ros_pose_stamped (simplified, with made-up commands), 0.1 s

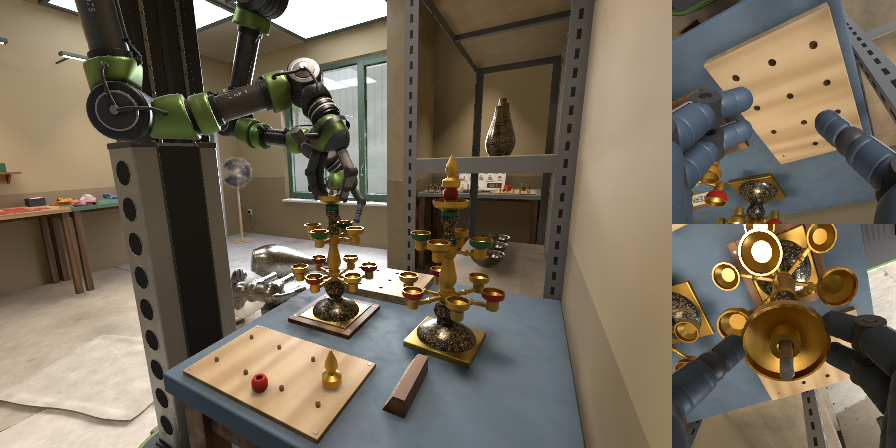R 400 4 269, -1 2 -100, -96 27 1, 49, tips 0 -33 145, 12 32 146, -12 33 146. L 305 240 168, 18 -10 -98, 51 86 0, 40, tips 0 29 145, 12 -28 147, -12 -28 146. Base. Camera 748 -556 333, -51 84 -19, 86 51 -3
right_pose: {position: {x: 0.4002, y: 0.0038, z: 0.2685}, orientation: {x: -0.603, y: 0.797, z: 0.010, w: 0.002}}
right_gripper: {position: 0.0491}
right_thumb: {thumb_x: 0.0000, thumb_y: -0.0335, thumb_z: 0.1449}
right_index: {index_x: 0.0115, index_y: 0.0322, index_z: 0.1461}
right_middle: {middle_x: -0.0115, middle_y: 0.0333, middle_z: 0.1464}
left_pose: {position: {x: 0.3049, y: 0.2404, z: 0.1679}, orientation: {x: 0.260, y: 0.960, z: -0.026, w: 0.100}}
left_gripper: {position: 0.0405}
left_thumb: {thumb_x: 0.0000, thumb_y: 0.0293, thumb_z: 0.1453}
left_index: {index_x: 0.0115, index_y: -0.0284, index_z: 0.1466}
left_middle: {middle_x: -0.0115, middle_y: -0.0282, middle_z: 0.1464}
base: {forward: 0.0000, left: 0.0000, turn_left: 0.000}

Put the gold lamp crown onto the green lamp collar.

right_pose: {position: {x: 0.4005, y: 0.0036, z: 0.2648}, orientation: {x: -0.604, y: 0.797, z: 0.010, w: 0.003}}
right_gripper: {position: 0.0345}
right_thumb: {thumb_x: 0.0000, thumb_y: -0.0184, thumb_z: 0.1416}
right_index: {index_x: 0.0115, index_y: 0.0205, index_z: 0.1434}
right_middle: {middle_x: -0.0115, middle_y: 0.0194, middle_z: 0.1435}
left_pose: {position: {x: 0.3049, y: 0.2403, z: 0.1680}, orientation: {x: 0.260, y: 0.960, z: -0.026, w: 0.100}}
left_gripper: {position: 0.0407}
left_index: {index_x: 0.0115, index_y: -0.0286, index_z: 0.1466}
left_middle: {middle_x: -0.0115, middle_y: -0.0278, middle_z: 0.1464}
base: {forward: -0.0001, left: -0.0001, turn_left: 0.000}
